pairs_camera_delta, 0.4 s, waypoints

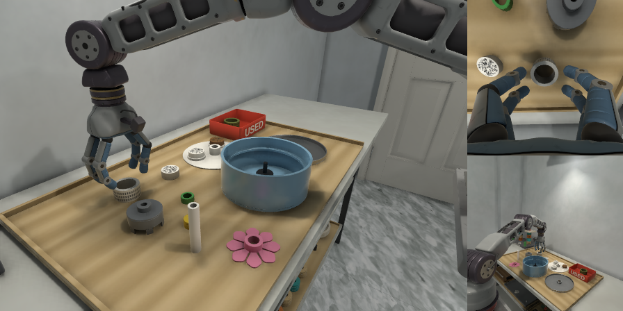R -234 34 588, -1 90 44, -57 35 -74, 59, tips 18 -37 147, 18 38 147, -18 37 147, -18 -37 146. Base. Camera 362, 1 -90 -44

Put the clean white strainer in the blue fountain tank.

position x=+1 y=+10 z=+6 grip=-1 thumb thumb_x=+0 thumb_y=+1 thumb_z=+0 index index_x=+0 index_y=-1 index_z=+0 middle middle_x=+0 middle_y=-1 middle_z=+0 ring ring_x=+0 ring_y=+1 ring_z=+0 | base forward=+0 left=+0 turn_left=+0.0
